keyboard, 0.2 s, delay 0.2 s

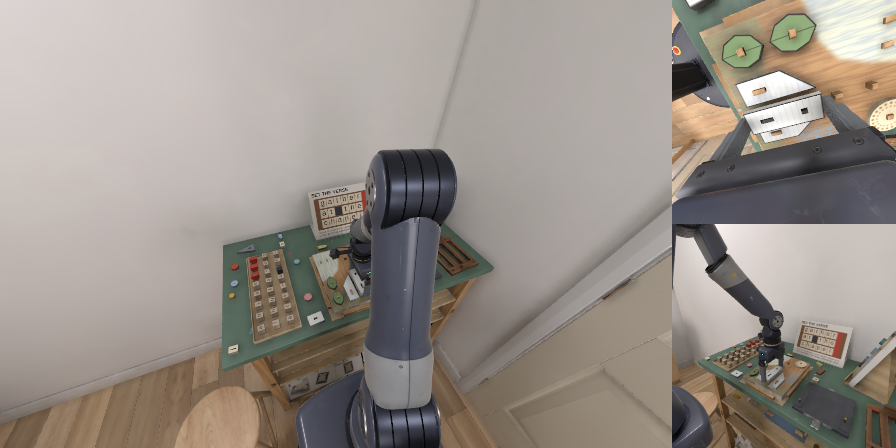R 79 643 456, 0 100 0, -35 0 94, 104. Base. Camera 702, 0 65 76, 100 0 0

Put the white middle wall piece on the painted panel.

> f5 s1 x10
